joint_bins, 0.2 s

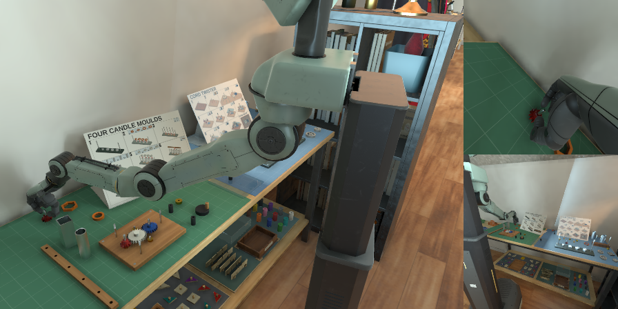R joints -1 52 41 -2 -55 2, 889 31 20, 0 0 -100, 100 -1 0, 13, tips 22 34 129, 23 79 131, 8 52 90, -13 48 80. Torso joints 631. Base. Camera -70 723 821, 30 -83 -47, -93 -35 3

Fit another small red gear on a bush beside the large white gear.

128 130 120 128 135 128 29 128 128 128 128 128 128 128 128 128 128 128 128 128 128 128 128
